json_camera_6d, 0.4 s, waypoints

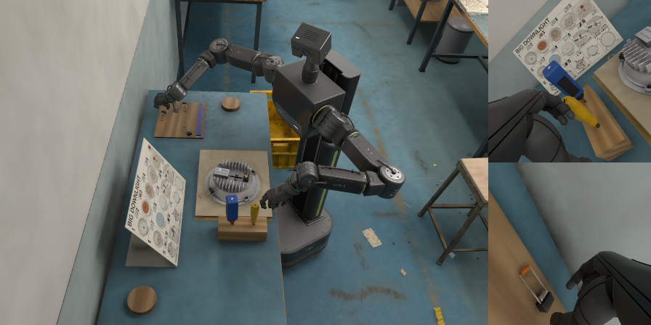R -410 -277 2088, -3 25 97, -100 -6 -2, 21, tips 13 16 104, 13 63 105, 5 36 62, -9 34 55, -18 33 50. L 109 155 1524, -4 68 74, 99 -5 10, 53, tips 13 -7 104, 20 -72 105, 5 -72 105, -9 -34 55, -18 -32 50. Base. Camera 1410, 5 -68 -74
{"right": {"position": [-0.410, -0.277, 2.088], "rotation": [-0.050, 0.965, -0.256, -0.998, -0.056, -0.017], "gripper": 0.021, "thumb": [0.013, 0.016, 0.104], "index": [0.013, 0.063, 0.105], "middle": [0.005, 0.036, 0.062], "ring": [-0.009, 0.034, 0.055], "little": [-0.018, 0.033, 0.050]}, "left": {"position": [0.109, 0.155, 1.524], "rotation": [-0.105, -0.736, 0.669, 0.993, -0.048, 0.104], "gripper": 0.053, "thumb": [0.013, -0.007, 0.104], "index": [0.020, -0.072, 0.105], "middle": [0.005, -0.072, 0.105], "ring": [-0.009, -0.034, 0.055], "little": [-0.018, -0.032, 0.050]}, "base": [0.000, 0.000, 0.000]}

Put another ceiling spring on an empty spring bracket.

{"right": {"position": [-0.412, -0.260, 2.114], "rotation": [-0.088, 0.963, -0.256, -0.996, -0.087, 0.013], "gripper": 0.021, "thumb": [0.013, 0.016, 0.104], "index": [0.013, 0.063, 0.105], "middle": [0.005, 0.036, 0.062], "ring": [-0.009, 0.034, 0.055], "little": [-0.018, 0.033, 0.050]}, "left": {"position": [0.109, 0.155, 1.524], "rotation": [-0.105, -0.736, 0.669, 0.993, -0.047, 0.104], "gripper": 0.053, "thumb": [0.013, -0.006, 0.104], "index": [0.020, -0.072, 0.105], "middle": [0.005, -0.072, 0.105], "ring": [-0.009, -0.034, 0.054], "little": [-0.018, -0.033, 0.049]}, "base": [0.000, 0.000, 0.000]}
